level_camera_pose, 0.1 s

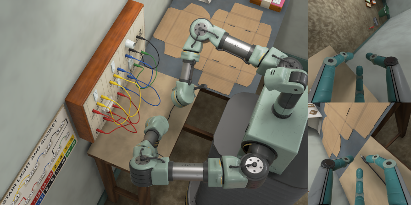R 147 1585 985, 14 72 68, -26 68 -68, 35, tips 0 -26 146, 22 13 147, -22 13 146. L -60 1610 553, -29 69 -66, -29 -72 -63, 36, tips 0 26 147, 23 -13 147, -22 -13 147. Base. Camera 1660, 0 87 49, 100 0 0
R537896496514572568474568432035t500500500i500500500m500500500 L485903388471569434471428437036t500500500i500500500m500500500 B500500500

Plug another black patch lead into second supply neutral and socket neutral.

R536902499527570566472571436035m499501500 L485903388471569434472428437036
